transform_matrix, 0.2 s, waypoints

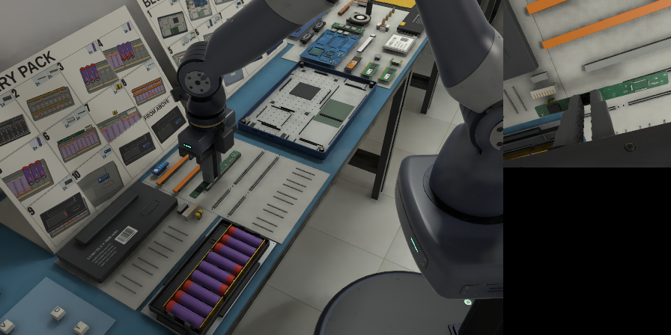R 522 -76 65, 0 0 -100, -57 -82 0, 11. Camera 464 591 687, -2 -74 -68, -100 4 -1
matrix: 0.825 -0.565 0.003 0.522 -0.565 -0.825 -0.004 -0.076 0.005 0.002 -1.000 0.065; gripper: 0.011

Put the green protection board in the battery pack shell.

matrix: 0.830 -0.558 -0.004 0.534 -0.558 -0.830 -0.002 -0.020 -0.002 0.004 -1.000 0.063; gripper: 0.000
